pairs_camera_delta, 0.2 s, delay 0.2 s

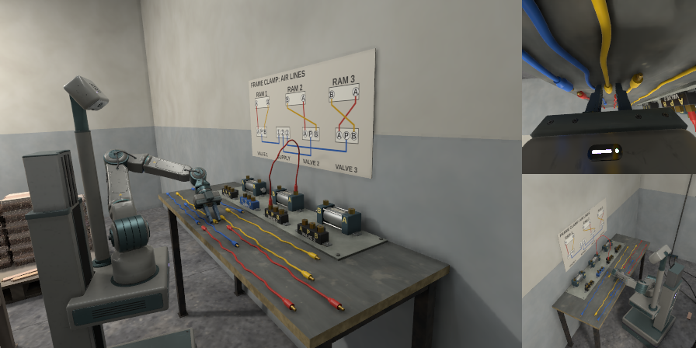R -192 188 1222, 41 78 -47, 85 -14 50, 24. Base. Camera 429, -4 -98 -20

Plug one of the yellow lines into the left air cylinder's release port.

position x=+0 y=+3 z=+1 rotation rx=+0.2 ry=-0.1 rz=+0.3 grip=-24 | base forward=+0 left=+0 turn_left=+0.0
